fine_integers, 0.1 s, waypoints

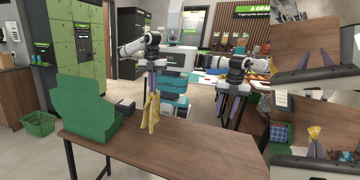R 524 6 279, 2 8 -100, -3 100 8, 4. L 427 352 192, 0 0 -100, -2 100 0, 50. Base. Camera 1186 205 558, -85 -38 -36, -42 91 2
52359,609,27896,-381,31196,1190,423,42720,35212,19154,-356,31377,-23,5005,0,0,0

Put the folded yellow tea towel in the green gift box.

52986,-1505,29195,-381,31169,1321,0,42671,35177,19188,-356,31370,-20,5005,13,-6,-4
